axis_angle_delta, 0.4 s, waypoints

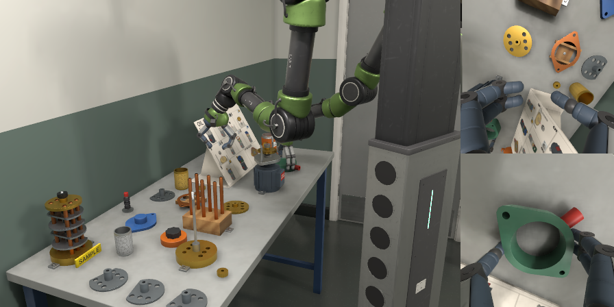R 622 -200 27, 0 -1 -100, -94 33 0, 96, tips 0 -56 145, 12 57 147, -12 57 147. L 522 222 201, 0 0 -100, 72 69 0, 38, tips 0 28 130, 12 -27 130, -12 -27 131. Base. Camera -717 1000 646, 79 -53 -30, -57 -82 -3

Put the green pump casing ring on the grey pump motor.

right position: -0.6 0.4 3.1; rotation: 0.17 0.03 -0.98 0.9; gripper: 8.1; thumb: 0.0 4.2 -0.5; index: 0.0 -3.5 -0.2; middle: 0.0 -3.5 -0.2
left position: 0.0 0.0 0.0; gripper: 3.8; thumb: 0.0 0.0 0.0; index: 0.0 -0.1 0.0; middle: 0.0 0.0 -0.1
base: 0.0 0.0 0.0
